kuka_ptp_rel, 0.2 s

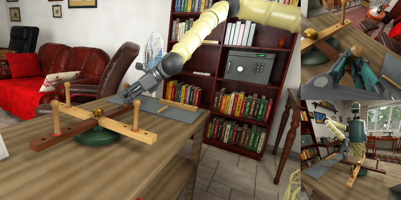R joints 107 9 53 100 37 43 102, 827 186 894, 69 33 -65, 44 -90 0, 15. Torso joints 639. Base. Camera 349 793 1124, 49 -82 -30, -85 -53 7

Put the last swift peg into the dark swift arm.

PTP_REL {A1 -0.02, A2 0.04, A3 0.00, A4 0.04, A5 -0.05, A6 0.02, A7 0.02}
GRIP(47.6)
